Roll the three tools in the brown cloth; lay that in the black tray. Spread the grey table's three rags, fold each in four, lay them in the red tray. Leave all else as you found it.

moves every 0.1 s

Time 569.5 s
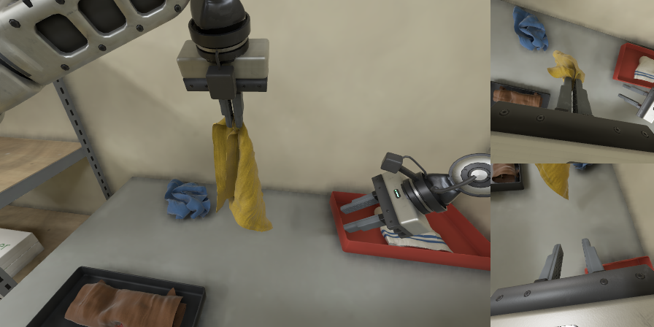C532 R552585330439573531518475595034e627536255 L495534337507590542599498488005e429514293 E494532

R485503495498508515500
R485504494498508516500
R484504495498507516500
R485503495497507515500
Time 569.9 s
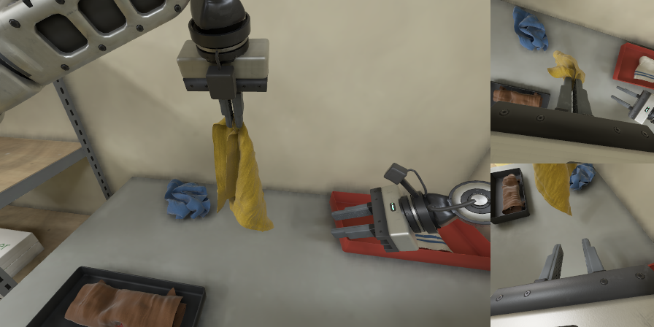C532 R546587327427558536534484593034e628537252 L495534337507590542599498488005e429514293 E494532

R486503495497506514500
R487503495497505514500
R488503496497505513500
R489502497497504511500
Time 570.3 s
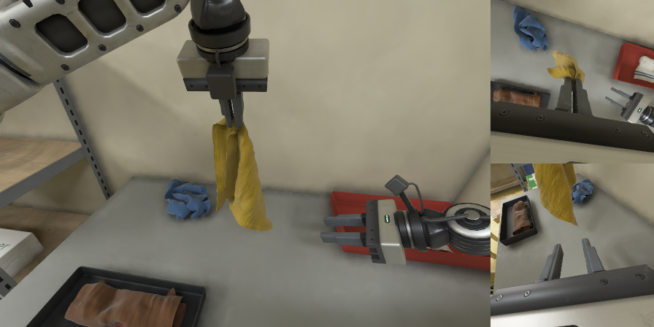C532 R541588325420545540543496590034e628538252 L495534337507590542599498488005e429514293 E494532

R491502498498503509500
R495501499
hold
hold
hold
